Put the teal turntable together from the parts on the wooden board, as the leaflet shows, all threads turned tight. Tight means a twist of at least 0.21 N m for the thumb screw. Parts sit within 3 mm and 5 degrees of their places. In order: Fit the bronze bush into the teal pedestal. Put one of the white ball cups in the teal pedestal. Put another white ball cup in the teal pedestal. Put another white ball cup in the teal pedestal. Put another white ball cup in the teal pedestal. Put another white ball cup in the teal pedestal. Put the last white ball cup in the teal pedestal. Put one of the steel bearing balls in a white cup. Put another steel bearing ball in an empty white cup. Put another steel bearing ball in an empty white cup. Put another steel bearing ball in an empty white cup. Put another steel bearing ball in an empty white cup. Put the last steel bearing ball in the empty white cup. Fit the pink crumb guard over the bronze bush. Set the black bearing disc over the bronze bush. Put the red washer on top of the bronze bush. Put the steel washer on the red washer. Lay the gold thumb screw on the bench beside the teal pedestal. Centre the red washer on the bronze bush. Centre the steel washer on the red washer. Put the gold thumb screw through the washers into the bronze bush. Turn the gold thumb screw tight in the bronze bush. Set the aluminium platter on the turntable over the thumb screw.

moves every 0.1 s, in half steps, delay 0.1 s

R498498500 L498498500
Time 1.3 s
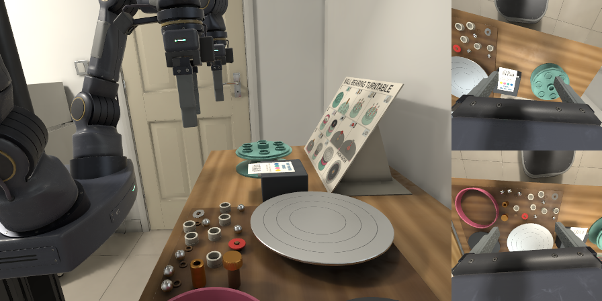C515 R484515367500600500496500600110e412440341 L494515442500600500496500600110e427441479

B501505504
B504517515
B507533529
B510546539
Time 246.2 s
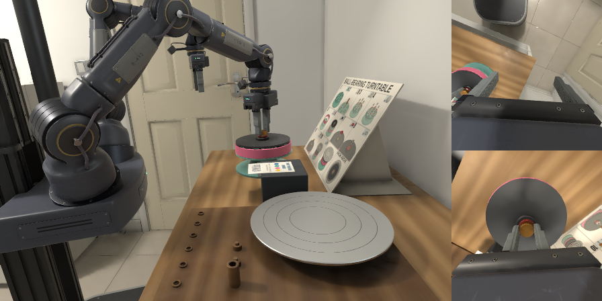C515 R526549474500600500582500557028e469464427 L474515527500600500481500598110e398440523

R498498500500620500500
R498498500500610500500
R498498500500572500500
R498498500500528500500
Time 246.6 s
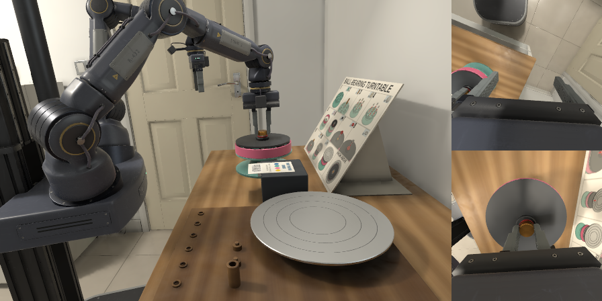C515 R526549474500600500598500481028e465463432 L474515527500600500481500598110e398440523

hold
hold
R498498500502500500510
R498498500502500500509
hold
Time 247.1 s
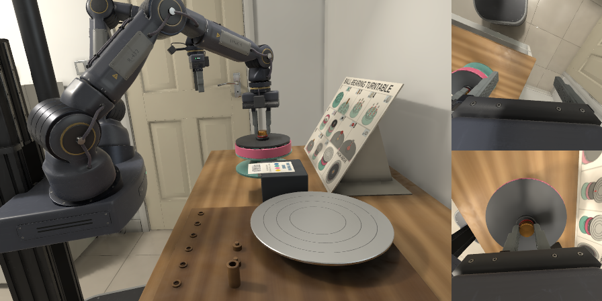C515 R526549474500600500597500475028e465463433 L474515527500600500481500598110e398440523

R498498500500498500500
R498498498
hold
R498500496500492500500
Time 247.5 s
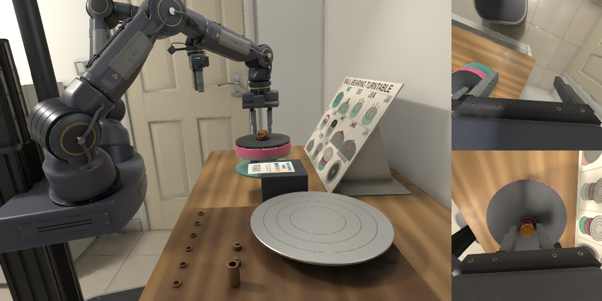C515 R526549475500600500597500476037e465463433 L474515527500600500481500598110e398440523

R498500498500454500500
R498498498500410500500e520502474
R500498498500388500500
R500498496500382500500
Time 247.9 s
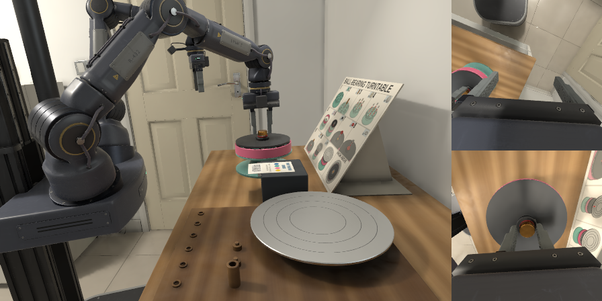C515 R526549475500600500599500517037e468463429 L474515527500600500481500598110e398439523

R498498498500382500500
R498498498500380500500
R498498498500382500500
R498500498500382500500
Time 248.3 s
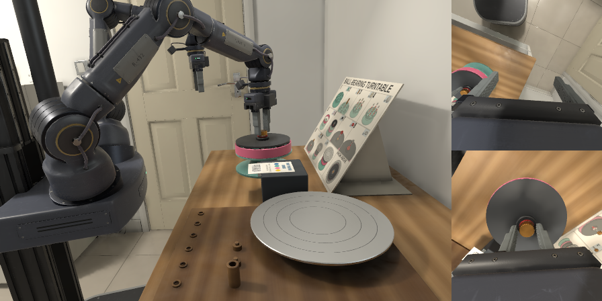C515 R526549474500600500554500584037e471464424 L474515527500600500481500598110e398439523

R498498500500380500500
R498498498500382500500
R498498498500384500500
R498500498500382500500
